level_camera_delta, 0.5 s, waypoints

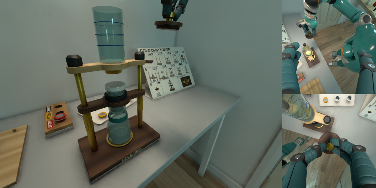R 60 -62 286, -18 97 13, 53 -1 85, 8, tips 0 -13 144, 12 10 145, -12 14 146. L -125 -328 164, 69 72 -6, 9 -17 -98, 126, tips 0 75 145, 12 -74 147, -12 -74 147. Base. Head -9 24. Camera 1053, 0 41 91, 100 0 0

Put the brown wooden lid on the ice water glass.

R413431477498490497492t500510496i500496498m500490496 L499500500500501499500 B500500500
